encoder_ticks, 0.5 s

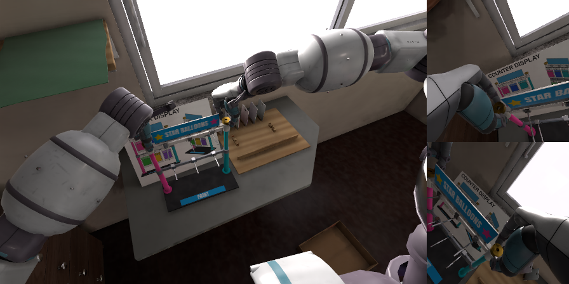R joints 131 22 -92 112 69 -72 67, 655 151 340, 0 -2 -100, 88 47 -1, 15, tips 20 32 153, 23 81 155, 9 54 88. L joints 106 82 -64 126 64 -88 67, 616 432 342, 0 -1 -100, -90 -43 1, 14, tips 23 -33 153, 24 -81 155, 9 -54 86. Torso joints 428. Base. Camera 132 279 865, 63 -9 -77, -21 -98 -5
3540,2300,998,3317,2828,1225,2805,15,20,32,153,23,81,155,9,54,88,3258,2985,1318,3486,2771,1049,2810,14,23,-33,153,24,-81,155,9,-54,86,428,0,0,2048

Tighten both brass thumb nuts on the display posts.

3512,2339,1015,3275,2982,1386,2405,0,21,34,153,23,76,155,8,55,93,3274,2898,1308,3478,2717,801,3108,12,21,-33,153,24,-77,155,8,-54,93,429,0,0,2048
